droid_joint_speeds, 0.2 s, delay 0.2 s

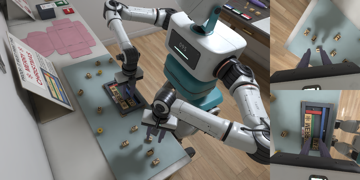R joints 101 22 -101 108 -82 81 -5, 389 -43 860, 0 0 -100, -100 1 0, 33. L joints 105 54 -104 119 -84 84 -68, 395 225 869, 0 0 -100, 76 -65 0, 40. Torso joints 287. Base. Camera 692 503 1626, -35 -56 -75, -88 47 7

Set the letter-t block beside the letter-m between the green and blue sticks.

[0.00, 0.19, -0.10, -0.42, 0.03, 0.01, 1.30, 0.69, -0.01, -0.06, 0.01, -0.01, 0.00, -0.01, 0.05, 0.68, 0.000, 0.000, 0.000, 0.00]
